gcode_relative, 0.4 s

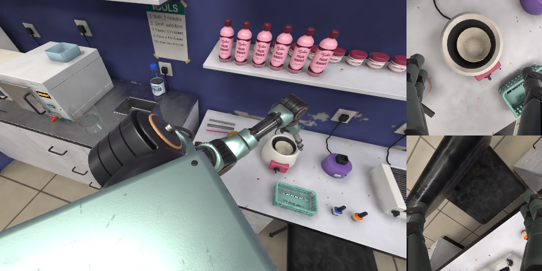R 544 -237 969, 0 0 -100, 0 100 0, 126, tips 0 -75 146, 12 74 147, -12 74 147. L 656 353 1000, 37 5 -93, 13 -99 0, 126, tips 0 75 145, 12 -74 147, -12 -74 147. Camera 90 69 1611, 29 58 -76, 89 -46 0

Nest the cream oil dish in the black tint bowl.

M2
